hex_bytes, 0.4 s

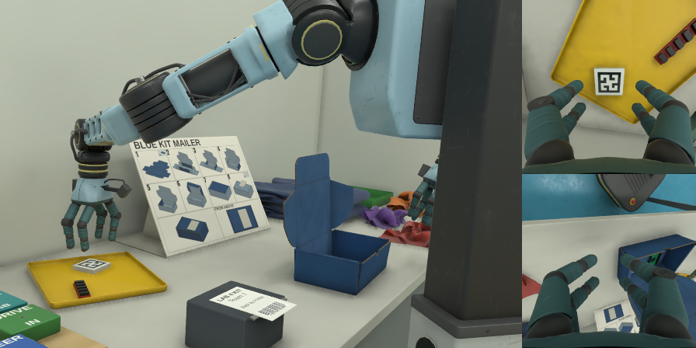R 411 269 1266, -41 90 -15, -46 -34 -82, 30, tips 19 -23 131, 19 23 131, -19 23 131, -19 -23 131. L -339 322 1085, 0 100 0, -37 0 -93, 70, tips 19 43 131, 19 -42 131, -19 -43 131, -19 43 131. Base. Camera 392, 1 15 99, 100 -6 0

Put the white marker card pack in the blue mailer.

800800800800800800BA98008008008008008008008008008008008008057FE98E8008008005AA800800800800800800800800800800800800800800800
